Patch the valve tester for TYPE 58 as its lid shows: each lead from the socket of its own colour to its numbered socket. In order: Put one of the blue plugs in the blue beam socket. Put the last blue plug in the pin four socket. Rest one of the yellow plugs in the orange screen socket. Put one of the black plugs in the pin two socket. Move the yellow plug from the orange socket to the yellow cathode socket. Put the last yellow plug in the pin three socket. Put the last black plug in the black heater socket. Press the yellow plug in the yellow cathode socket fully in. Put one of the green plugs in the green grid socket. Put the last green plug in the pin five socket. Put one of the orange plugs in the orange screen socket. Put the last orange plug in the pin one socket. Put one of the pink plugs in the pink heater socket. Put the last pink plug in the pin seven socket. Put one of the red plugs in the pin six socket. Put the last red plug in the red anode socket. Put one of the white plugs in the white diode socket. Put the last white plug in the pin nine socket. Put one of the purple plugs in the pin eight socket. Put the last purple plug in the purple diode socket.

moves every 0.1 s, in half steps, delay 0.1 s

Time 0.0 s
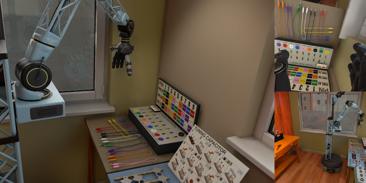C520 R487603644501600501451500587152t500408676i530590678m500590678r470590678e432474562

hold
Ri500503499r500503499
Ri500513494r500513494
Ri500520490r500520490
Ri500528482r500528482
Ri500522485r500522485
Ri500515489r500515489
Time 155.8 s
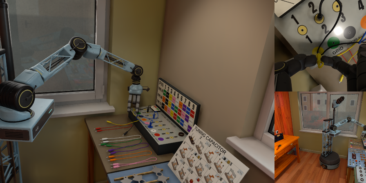C520 R514685678507599492476494403006t500481657i530603673m500510660r470599675e409576640

R486500517
R485500518
R489500514
R494498508
R504498493502500501500e500500500
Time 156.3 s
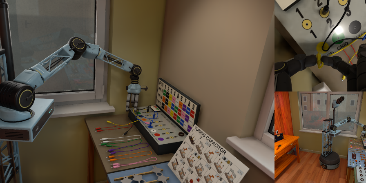C520 R511685682507599492477494403006t500481657i530603674m500510660r470599675e407576641

R513498482
R518500476
R517500480
R509500489
R503498497
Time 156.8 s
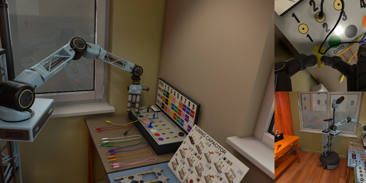C520 R514685678507599493477494403006t500481657i530603673m500510660r470599675e410576640

hold
hold
hold
R500500497
R500502497
R500502500
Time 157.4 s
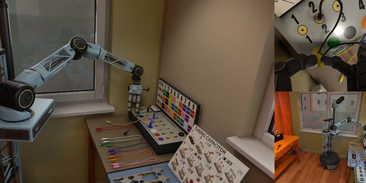C520 R514685678507599492477494403006t500481657i530603673m500510660r470599675e409576640

R500506500
R500506500
hold
R500500500
hold
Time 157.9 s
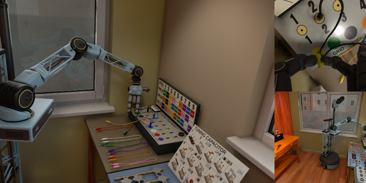C520 R514686678507599492477494403006t500481657i530603673m500510660r470599675e410576640

hold
hold
hold
R500502500
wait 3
R500508497
R500516497
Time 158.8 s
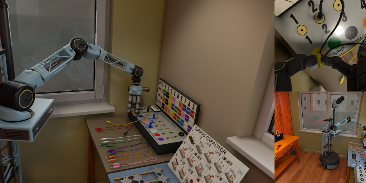C520 R514686678507599493477494403006t500481657i530603674m500510660r470599675e410577641

R500522497
R500524497
R497526497
R496532499
R496530502
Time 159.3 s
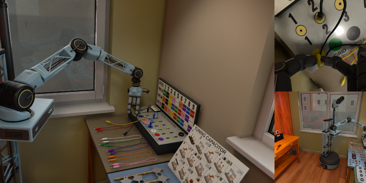C520 R514689678507599493477495403006t500481656i530603673m500510659r470599675e410578641

R499526502
R501518498
R498518496
R498518496
hold
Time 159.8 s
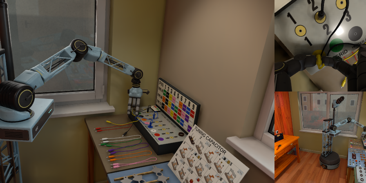C520 R514691678507599492477494403006t500481656i530604673m500511658r470599675e411579641

hold
R498510496t500511496i500503498m500482491r500502498
R498502496t500507499i500508495m500491496r500512493
R497494497t500499501i500515489m500505500r500520487
R496484499t500493501i500515489m500513501r500521485
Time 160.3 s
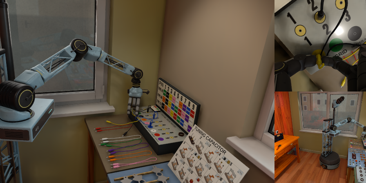C520 R514690678507599492477494403008t500481657i530608670m500512659r470609669e410578641

R487472500t500488503i500510492m500518501r500515488
R476460504t500487503i500507495m500516501
R462458508t500493501m500507500e462470505
R453460513t500498500m500501500
R450452513t500501499i500505496
